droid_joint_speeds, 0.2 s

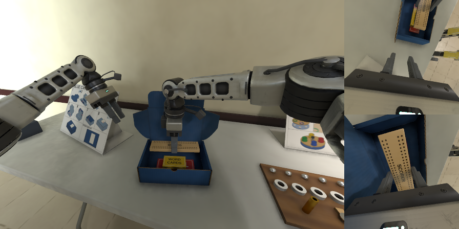R joints 112 6 -113 68 -61 81 -32, 506 -12 116, 0 0 -100, -100 5 0, 50. L joints 93 29 -63 47 99 -105 -70, 575 207 194, -5 -45 -89, -100 6 2, 34. Torso joints 245. Base. Camera 132 -1 412, 91 -1 -42, -1 -100 0

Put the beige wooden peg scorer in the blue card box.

[0.00, 0.00, 0.00, 0.00, 0.00, 0.00, 0.00, 0.57, 0.26, -0.68, -0.05, -1.29, -0.14, -0.03, -0.57, 0.69, 0.000, 0.000, 0.000, 0.00]
